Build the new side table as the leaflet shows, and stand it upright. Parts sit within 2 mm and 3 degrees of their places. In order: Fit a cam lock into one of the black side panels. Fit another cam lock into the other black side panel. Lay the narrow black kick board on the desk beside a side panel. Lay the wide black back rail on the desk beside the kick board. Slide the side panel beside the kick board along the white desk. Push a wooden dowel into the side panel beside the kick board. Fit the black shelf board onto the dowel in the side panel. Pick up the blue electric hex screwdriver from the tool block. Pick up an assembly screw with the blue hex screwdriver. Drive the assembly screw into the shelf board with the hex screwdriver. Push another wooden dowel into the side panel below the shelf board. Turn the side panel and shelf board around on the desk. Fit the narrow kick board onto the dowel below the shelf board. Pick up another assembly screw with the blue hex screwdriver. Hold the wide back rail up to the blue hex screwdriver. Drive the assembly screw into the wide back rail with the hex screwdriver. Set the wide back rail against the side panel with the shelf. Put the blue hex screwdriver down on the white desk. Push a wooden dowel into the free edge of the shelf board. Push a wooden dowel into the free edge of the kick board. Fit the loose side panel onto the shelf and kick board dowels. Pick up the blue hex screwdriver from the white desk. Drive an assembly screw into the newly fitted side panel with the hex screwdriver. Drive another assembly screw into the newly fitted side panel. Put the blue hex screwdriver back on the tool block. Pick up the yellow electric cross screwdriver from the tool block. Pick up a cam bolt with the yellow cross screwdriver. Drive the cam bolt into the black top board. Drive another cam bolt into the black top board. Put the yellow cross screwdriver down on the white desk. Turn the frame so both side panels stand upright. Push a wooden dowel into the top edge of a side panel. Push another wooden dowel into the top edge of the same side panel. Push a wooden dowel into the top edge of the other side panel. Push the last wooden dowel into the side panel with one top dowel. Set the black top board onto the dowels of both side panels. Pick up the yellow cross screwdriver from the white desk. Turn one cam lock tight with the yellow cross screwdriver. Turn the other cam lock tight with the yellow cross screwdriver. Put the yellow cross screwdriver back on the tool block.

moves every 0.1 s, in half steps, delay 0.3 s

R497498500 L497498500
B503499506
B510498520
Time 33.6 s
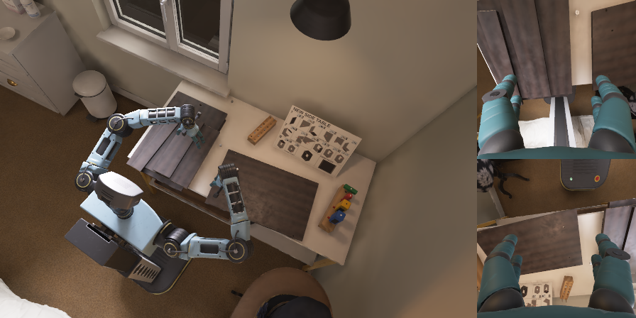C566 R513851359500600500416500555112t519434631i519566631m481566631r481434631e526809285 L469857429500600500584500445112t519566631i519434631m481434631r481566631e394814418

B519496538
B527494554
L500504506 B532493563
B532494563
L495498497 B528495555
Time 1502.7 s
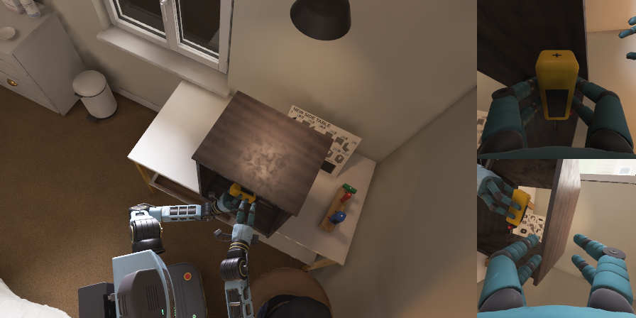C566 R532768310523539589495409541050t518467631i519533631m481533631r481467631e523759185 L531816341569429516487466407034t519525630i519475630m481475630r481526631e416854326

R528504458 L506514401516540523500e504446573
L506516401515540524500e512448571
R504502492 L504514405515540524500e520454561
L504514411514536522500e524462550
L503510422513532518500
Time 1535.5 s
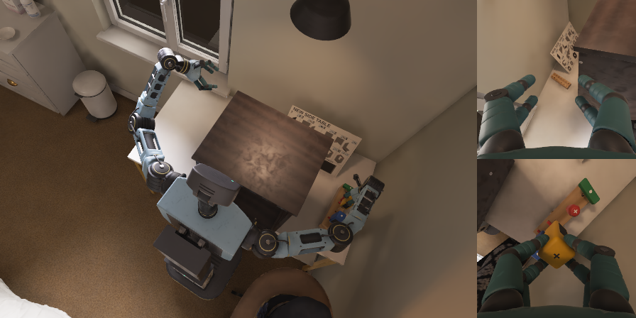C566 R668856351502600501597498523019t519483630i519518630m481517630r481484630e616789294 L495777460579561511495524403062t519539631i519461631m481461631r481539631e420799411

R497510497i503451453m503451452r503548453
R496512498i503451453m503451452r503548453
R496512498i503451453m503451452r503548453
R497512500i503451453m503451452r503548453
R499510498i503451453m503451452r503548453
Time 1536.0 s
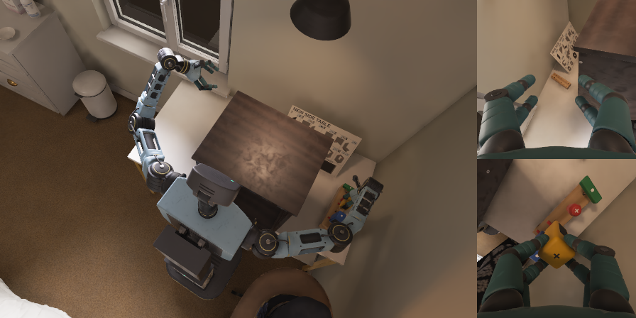C566 R668859350502600501597498523019t519483630i519518630m481517630r481484630e616790294 L495777460579561511495524403062t519539631i519461631m481461631r481539631e420799411

R497510497i503451453m503451452r503548453
R496510498i503451453m503451452r503548453
R496512498i503451453m503451452r503548453
R496512498i503451453m503451452r503548453
R497512497i503451453m503451452r503548453
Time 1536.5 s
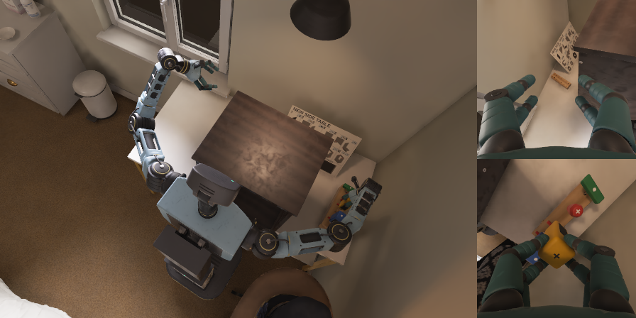C566 R668862350502600501597498523019t519483630i519518630m481517630r481484630e616792294 L495777460579561511495524403062t519539631i519461631m481461631r481539631e420799411

R497510497i503451453m503451452r503548453
R497510497i503451453m503451452r503548453
R497510500i503451453m503451452r503548453
R497510500i503451453m503451452r503548453
R497512500i503451453m503451452r503548453
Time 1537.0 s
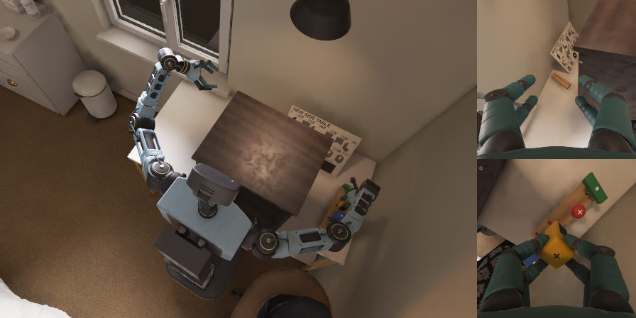C566 R668865350502600501597498523019t519483630i519518630m481517630r481484630e615793295 L495777460579561511495524403062t519539631i519461631m481461631r481539631e420799411

R496512498i503451453m503451452r503548453
R497512497i503451453m503451452r503548453
R497510497i503451453m503451452r503548453
R497510497i503451453m503451452r503548453
R496510498i503451453m503451452r503548453
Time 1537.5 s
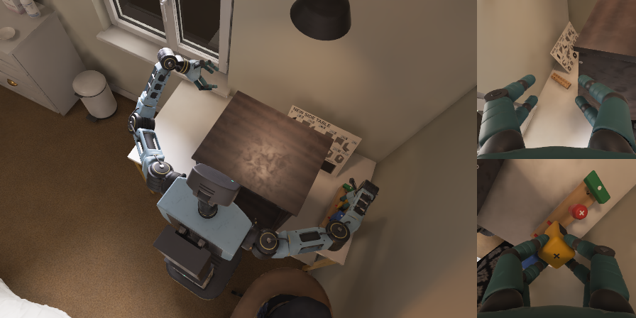C566 R668869350502600501597498523019t519483630i519518630m481517630r481484630e615794296 L495777460579561511495524403062t519539631i519461631m481461631r481539631e420799411

R496512498i503451453m503451452r503548453
R496512498i503451453m503451452r503548453
R499512498i503451453m503451452r503548453
R499510498i503451453m503451452r503548453
R497510497i503451453m503451452r503548453
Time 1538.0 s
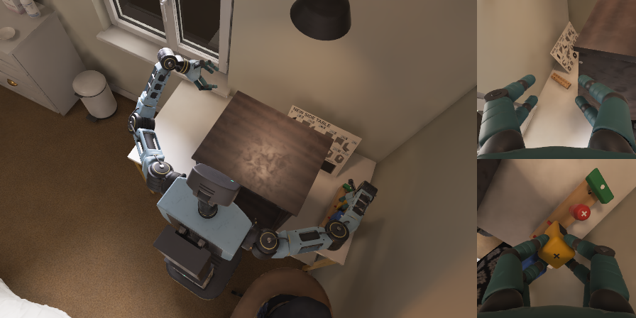C566 R668872350502600501597498523019t519483630i519518630m481517630r481484630e615796297 L495777460579561511495524403062t519539631i519461631m481461631r481539631e420799411

R496510498i503451453m503451452r503548453
R496510498i503451453m503451452r503548453
R497510500i503451453m503451452r503548453
R496508498i503451453m503451452r503548453
R496508498i503451453m503451452r503548453
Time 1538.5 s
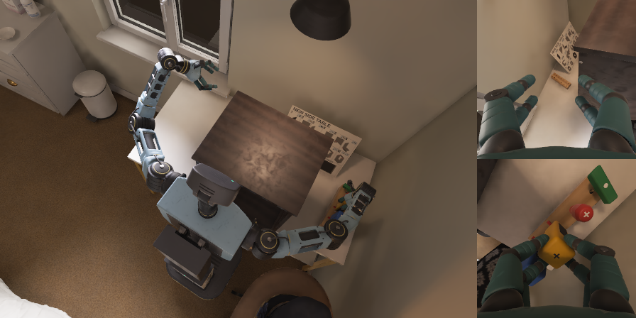C566 R668875350502600501597498523019t519483630i519518630m481517630r481484630e615797298 L495777460579561511495524403062t519539631i519461631m481461631r481539631e420799411

R496508498i503451453m503451452r503548453
R497496497i503451453m503451452r503548453
Ri503451453m503451452r503548453
Ri503451453m503451452r503548453
Ri503451453m503451452r503548453
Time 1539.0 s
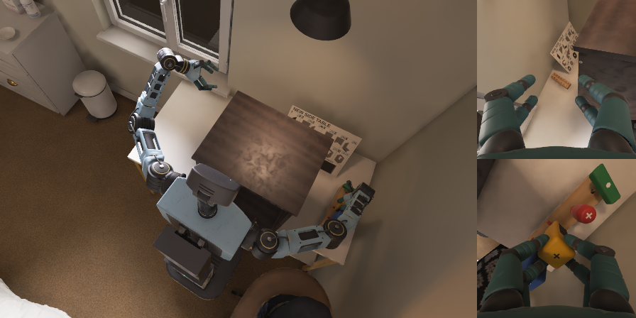C566 R668876350502600501597498523019t519483630i519518630m481517630r481484630e614798298 L495777460579561511495524403062t519539631i519461631m481461631r481539631e420799411

Ri503451453m503451452r503548453
R496496498i503451453m503451452r503548453
R496498498t499528486i502458468m502458467r502542468
Rt500510497i502483493m502483493r502517493
Rt500499500i500501500m500501500r500499500
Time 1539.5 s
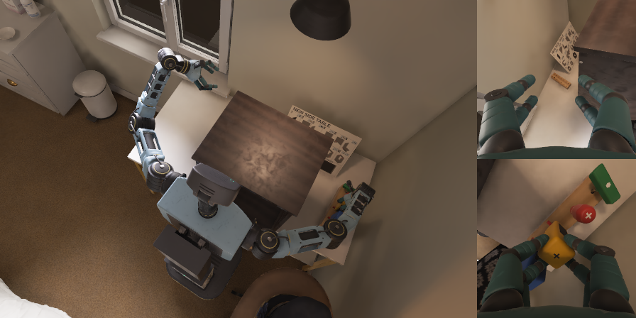C566 R668876350502600501597498523019t519482630i519518630m481516630r481484630e614798298 L495777460579561511495524403062t519539631i519461631m481461631r481539631e420799411

R499498498t500497500i500503500m500503500r500497500
Rt499495500i500504500m500504500r500496500
Rt499492500i500508500m500509500r500491500
Rt499491500i500509500m500510500r500490500
Rt500495500i500506500r500493500
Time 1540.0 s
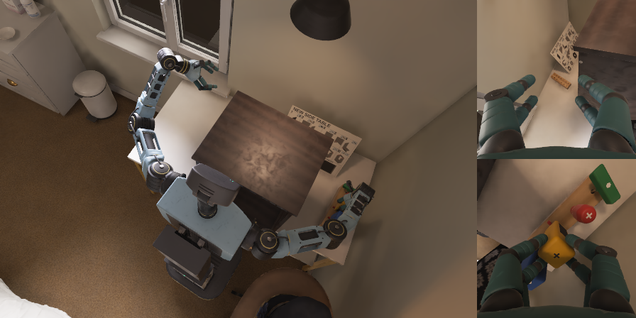C566 R668876350502600501597498523025t519480630i519521630m481519630r481480630e614798298 L495777460579561511495524403062t519539631i519461631m481461631r481539631e420799411

Rt500499500i500502500m500503500r500498500
R497496497i500499501m500500501r500500501
R497494497
R497492497
R497492497
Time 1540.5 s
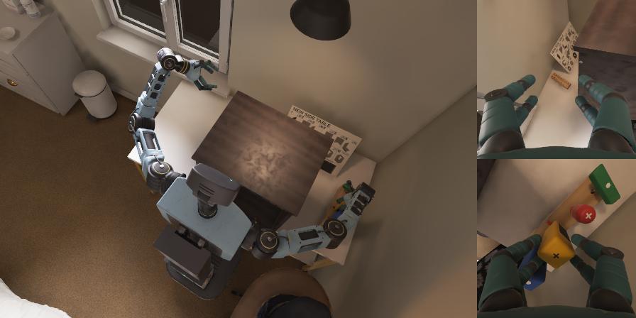C566 R668876350502600501597498523041t518471631i519529630m481529631r481472630e614798298 L495777460579561511495524403062t519539631i519461631m481461631r481539631e420799411

R499484498
R497476500
R497458500
R496444498
R497428497
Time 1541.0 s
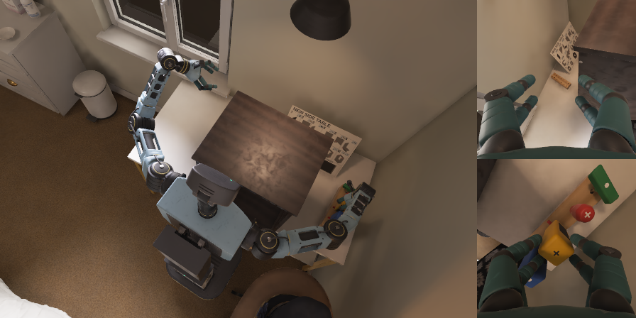C566 R668875350502600501597498523040t518472631i519528631m481528631r481472631e615798298 L495777460579561511495524403062t519539631i519461631m481461631r481539631e420799411

R497416497
R497408497
R497406497
R499410498
R499420498
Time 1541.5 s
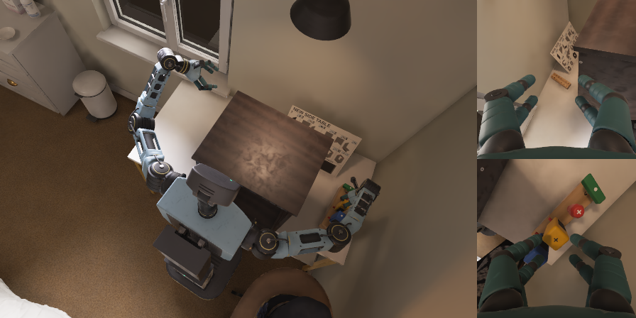C566 R668862350502600501597498523040t518472631i519528631m481528631r481472631e616793294 L495777460579561511495524403062t519539631i519461631m481461631r481539631e420799411

R499434498e499474508
R496450498
R496470498
hold
R499494498
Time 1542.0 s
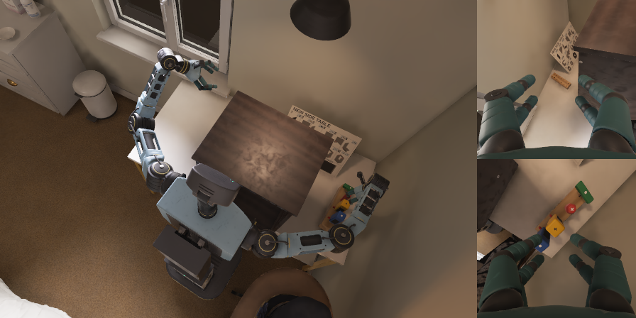C566 R668845350502600501597498523040t518472631i519528631m481528631r481472631e616787292 L495777460579561511495524403062t519539631i519461631m481461631r481539631e420799411

hold
hold
hold
hold
hold
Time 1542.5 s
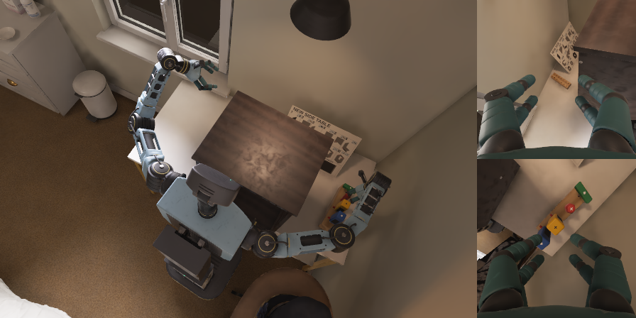C566 R668843350502600501597498523040t518472631i519528631m481528631r481472631e616785292 L495777460579561511495524403062t519539631i519461631m481461631r481539631e420799411

hold
hold
hold
hold
hold
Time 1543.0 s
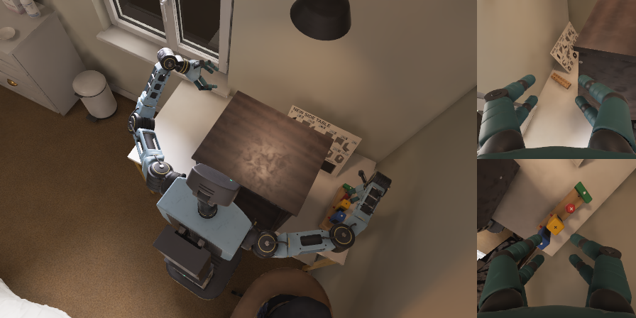C566 R668843350502600501597498523040t518472631i519528631m481528631r481472631e616785292 L495777460579561511495524403062t519539631i519461631m481461631r481539631e420799411

hold
hold
hold
hold
hold
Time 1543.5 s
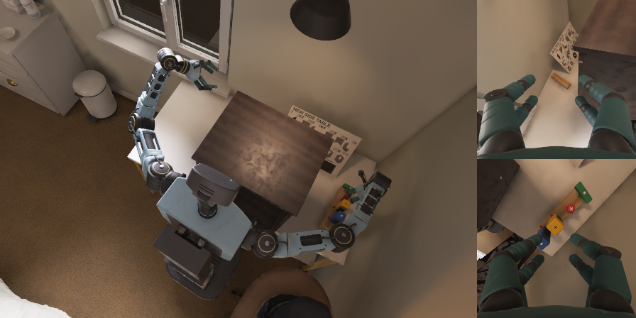C566 R668843350502600501597498523040t518472631i519528631m481528631r481472631e616786292 L495777460579561511495524403062t519539631i519461631m481461631r481539631e420799411

done
